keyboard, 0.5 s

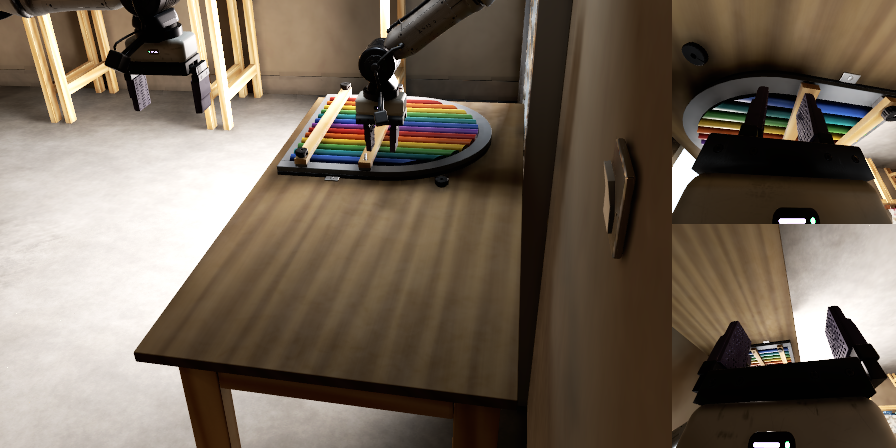R -279 371 1042, 0 100 0, -97 0 24, 94. L 62 583 1317, 0 100 0, -97 0 24, 37. Base. Camera 669, -3 50 86, 100 6 0

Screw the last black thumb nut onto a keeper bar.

L> d102 f1 s32 q52
